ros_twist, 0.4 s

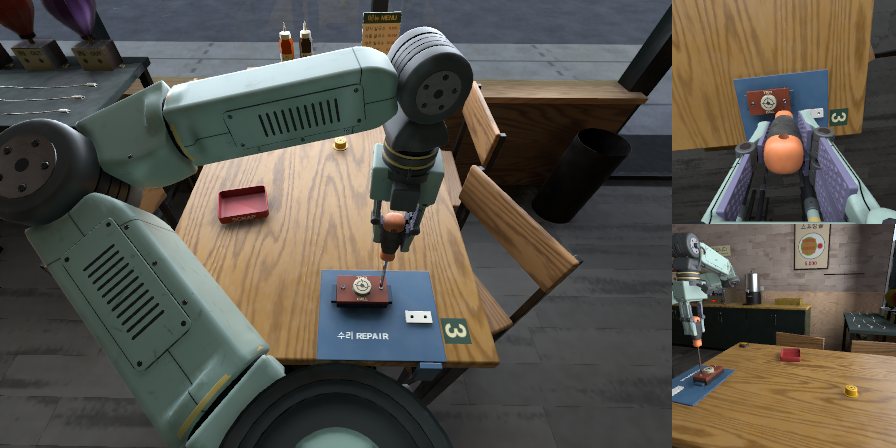R 541 -88 209, 0 0 -100, -12 -99 0, 31. Base. Head 0 50. Camera 233 0 597, 64 0 -77, 0 -100 0

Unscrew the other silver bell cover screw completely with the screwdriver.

twist: {linear: {x: -0.003, y: -0.005, z: 0.000}, angular: {x: 0.00, y: 0.00, z: -2.19}}
gripper: {position: 0.022}
cmd_vel: {linear: {x: 0.000, y: 0.000}, angular: {z: 0.000}}
head: {pan: 0.00, tilt: 0.00}
